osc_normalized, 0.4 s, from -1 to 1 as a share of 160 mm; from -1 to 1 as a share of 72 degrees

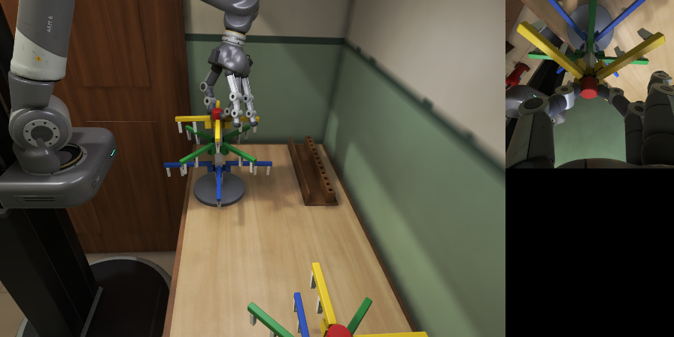R 478 108 301, -22 -25 -94, 74 -67 0, 22, tips 0 -25 175, 30 105 172, 0 20 177, -30 95 176. Base. Camera 512 -699 675, 7 81 -58, 100 -6 4

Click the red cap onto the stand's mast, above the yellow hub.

[0.001, 0.000, -0.038, 0.000, 0.000, 0.000, 0.90, 0.000, 0.000, 0.000, 0.000, 0.000, 0.000, 0.000, 0.000, 0.000, 0.000, 0.000, 0.000, 0.000, 0.000, 0.000]
